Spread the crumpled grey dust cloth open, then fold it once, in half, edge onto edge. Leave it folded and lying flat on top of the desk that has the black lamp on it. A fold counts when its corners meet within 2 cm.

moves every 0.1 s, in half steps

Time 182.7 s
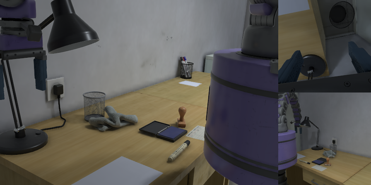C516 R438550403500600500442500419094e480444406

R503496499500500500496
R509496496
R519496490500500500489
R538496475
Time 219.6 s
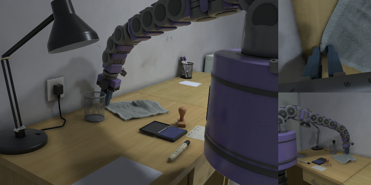C516 R467604561481597514586524456017e511512512

R515446492500502500500e495436502
R531432489497502496500
R563440483492504489500
R591458484487506482500
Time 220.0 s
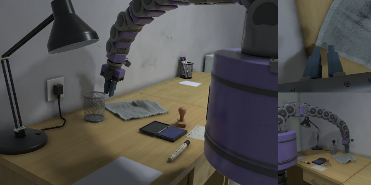C516 R474592559484598512586520454017e512494512

R607470485485506481500
R613478486485506481500
R612482484487506482500
R610492478489506486505
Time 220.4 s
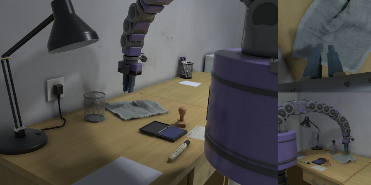C516 R497588556496600503586505449017e521484516

R610502478493506492500
R609508476497506496506
R605512476499506497500
R604514473499504497503
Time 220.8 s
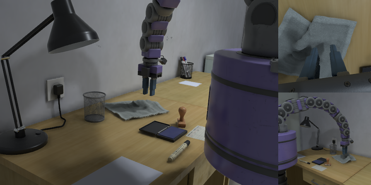C516 R520590551499600500583501445025e534479518

R596512475498504499500
R583510480500504500500
R563508483
R540504489500502500500
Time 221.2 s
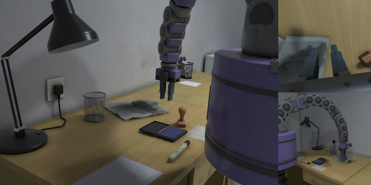C516 R537593547499600500582501443028e548477520

R517500493
hold
hold
hold
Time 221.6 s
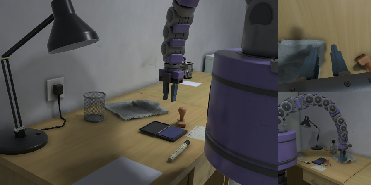C516 R539593546499600500582501442028e549477520

hold
hold
R500496496
hold
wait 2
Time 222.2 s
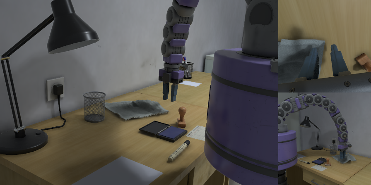C516 R539593546499600500582500442028e549477520

R498506499
R498516499502500501500
R498532499504500505500
R496544498503500506500
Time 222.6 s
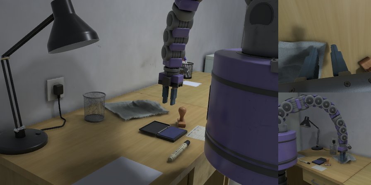C516 R539599546497600501582503442028e549481521

R496544500504500505500
R497534501
R502526496
R500520496
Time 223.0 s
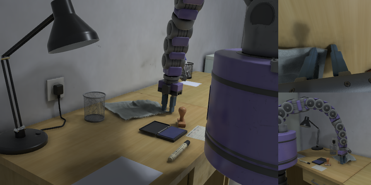C516 R539607547496600503581505442028e549489521

hold
R499500497502500501473
hold
R501502498
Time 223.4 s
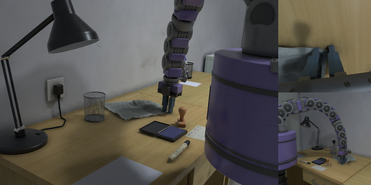C516 R538607547496600504581506442014e549490521

R502502496
R503502495498500499500
R502502496
hold
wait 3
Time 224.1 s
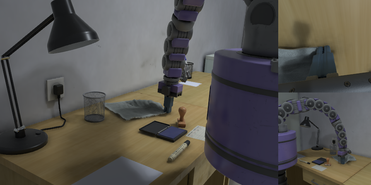C516 R538607547495600503581506442002e549490521

R503490495
R504474493499500497500
R503446490497500496500
R505422487496500495500
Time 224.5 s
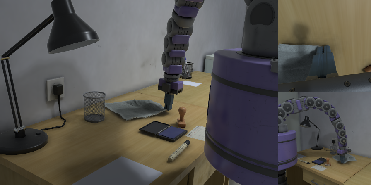C516 R539602546497600503582504442002e549485521

R507402486496500495500
R513396484496500495500
R525408477
R539434473498498499500
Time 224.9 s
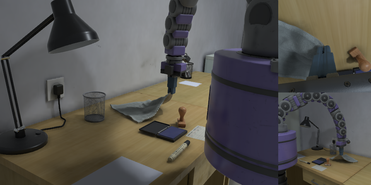C516 R542583542500600500582501442002e553466517

R544492480498494499500
R544552485498492499500
R537576494500492500500
R531572496502494501500
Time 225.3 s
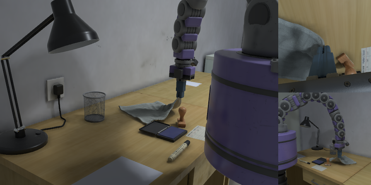C516 R551589539500600499585500447002e560471519

R526564498503494499500
R522562496501494498500
R515546497501494498500
R510528498
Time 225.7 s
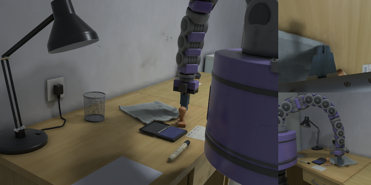C516 R555603539500600499587500450002e562483521

R507512499
hold
R501496498
hold
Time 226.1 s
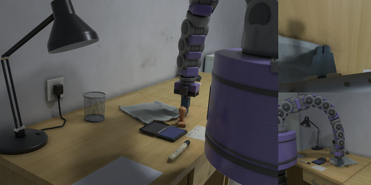C516 R556605539500600500587500450002e562485522

R501496498500500500516
R501494498
hold
hold
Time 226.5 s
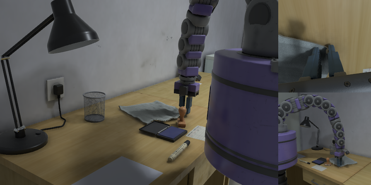C516 R556605539500600500587500450018e562485522

hold
hold
R505484496
R507468495
R506446492500502500500
